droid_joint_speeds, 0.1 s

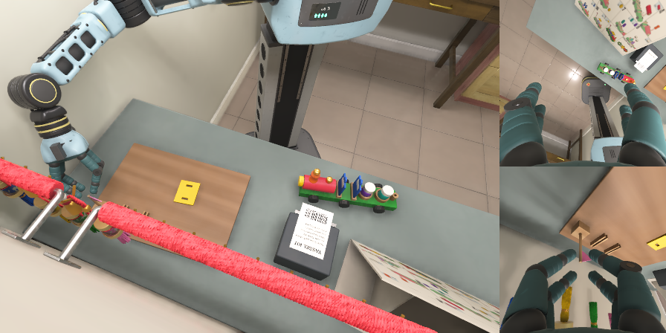R joints 122 121 -120 84 98 -62 -139, 339 -655 888, 55 7 -83, -16 99 -2, 16, tips 19 -16 131, 19 16 131, -19 16 131, -19 -17 131. L joints 139 12 -138 41 -36 108 -73, 539 205 1262, 0 0 -100, 0 -100 0, 112, tips 19 66 131, 19 -66 131, -19 -66 131, -19 66 131. Torso joints 685. Base. Camera 694 -369 1463, -49 14 -86, 23 97 3

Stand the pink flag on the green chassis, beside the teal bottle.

[0.00, -0.01, -0.01, -0.02, 0.01, 0.00, -0.01, 0.86, 0.000, 0.000, 0.000, 0.000, 0.000, 0.000, 0.000, 0.000, 0.000, 0.000, 0.000, 0.000, -0.01, -0.01, 0.00, -0.01, 0.00, 0.00, 0.00, 0.00, 0.000, 0.000, 0.000, 0.000, 0.000, 0.000, 0.000, 0.000, 0.000, 0.000, 0.000, 0.000, 0.000, 0.000, 0.000, 0.00]
